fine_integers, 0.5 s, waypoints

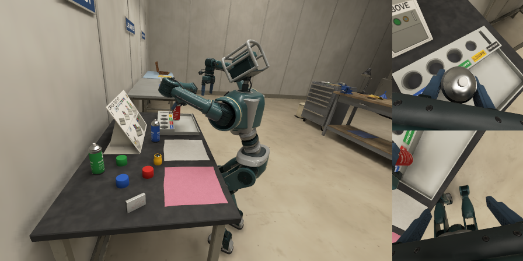R 334 -112 277, 0 0 -100, 0 -100 0, 110. L 489 54 165, 64 -5 -77, -8 -100 0, 51. Base. Camera -279 1066 541, 46 -80 -40, -85 -53 8
33421,-11213,27743,-31390,12,-2,11000,48938,5364,16487,29287,-1158,10580,5105,0,0,0

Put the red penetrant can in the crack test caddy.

33413,-11207,27750,-31390,12,-3,11000,54618,11036,15634,29282,-1110,10434,4112,-9,11,2
